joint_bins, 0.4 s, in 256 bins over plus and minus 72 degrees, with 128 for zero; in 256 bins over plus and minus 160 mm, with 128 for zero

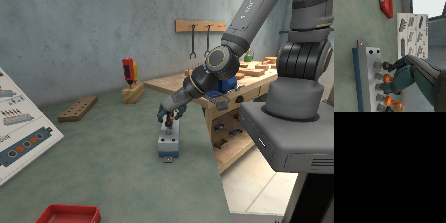R joints -46 7 -24 142 -112 25 93, 430 58 946, 22 -50 -83, 91 40 0, 22, tips 13 15 105, 13 63 105, 5 36 62. Torso joints 579. Base. Camera 387 516 1167, 10 -91 -39, -100 -9 -4

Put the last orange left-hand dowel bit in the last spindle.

127 113 128 127 157 129 92 148 128 114 128 128 142 128 128 128 128 128 128 128 128
